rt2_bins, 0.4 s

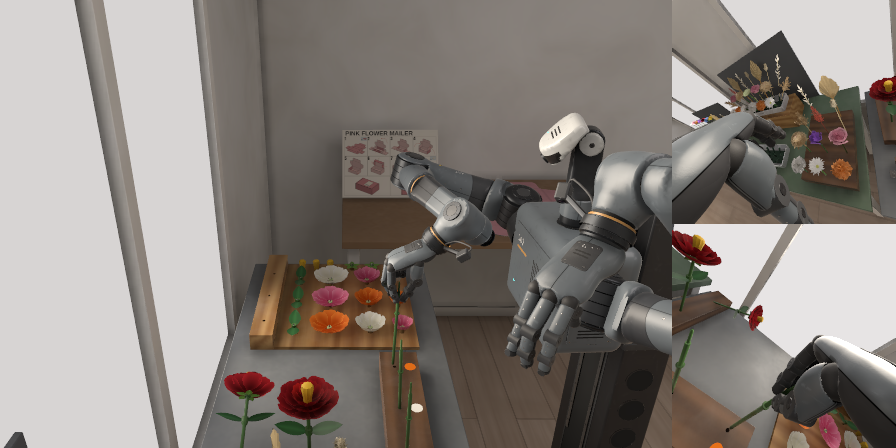R 423 21 246, 11 -2 -99, 99 -4 11, 0, tips 17 37 123, 24 52 124, 6 50 124, -13 41 61. L 299 478 472, 0 0 -100, -82 -58 -1, 96, tips 17 13 122, 29 -106 123, 6 -107 125, -18 -107 121. Base. Camera 594 1067 910, -3 -91 -42, -100 4 -1

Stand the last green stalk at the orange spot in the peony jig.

0 130 128 122 128 128 128 255 128 128 128 128 128 128 128 128 128 128 128 128 128 128 128 128 128 128 0 128 128 128 128 128 128 128 128 128 128 128 128 128 128 128
